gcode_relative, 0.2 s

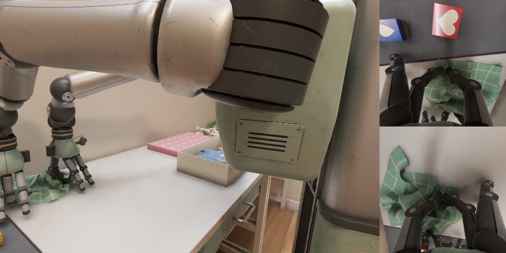R 653 -8 19, 0 2 -100, -99 -12 -1, 0, tips 0 -9 145, 23 84 143, 0 6 147, -23 85 142. L 682 137 19, -1 0 -100, 90 -44 0, 0, tips 0 13 146, 23 -86 142, 0 -4 147, -23 -91 138. Base. Camera 64 481 352, 31 -93 -19, -95 -32 5

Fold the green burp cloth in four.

T1 G91 G1 X-1.4 Y-0.7 Z7.8 A0.0 B0.0 C0.0 S0.1
T1 M100 (ring) 0.0 -3.1 1.3
T2 G91 G1 X-0.6 Y-0.2 Z8.6 A0.3 B-0.2 C0.5 S0.0
T2 M100 (ring) 0.0 4.4 2.1
